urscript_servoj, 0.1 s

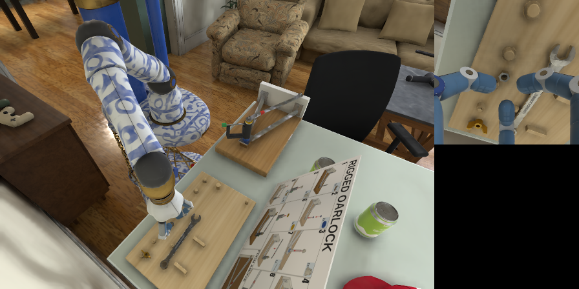R joints 81 42 44 94 -32 59 -19, 371 -384 794, 0 1 -100, 99 -14 0, 25, tips 0 -21 133, 18 10 133, -18 10 132. Torso joints 394. Base. Camera 605 -555 1407, -32 60 -74, 87 49 2
servoj([1.4205, 0.7265, 0.7650, 1.6319, -0.5585, 1.0275, -0.3361])
rq_move(210)
set_thumb([0.000, -0.021, 0.133])
set_index([0.018, 0.010, 0.133])
set_middle([-0.018, 0.010, 0.132])
set_torso([0.394])
set_base([0.000, 0.000, 0.0000])

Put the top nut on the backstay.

servoj([1.3619, 0.7081, 0.6784, 1.6367, -0.4942, 1.0094, -0.3844])
set_index([0.017, 0.010, 0.132])
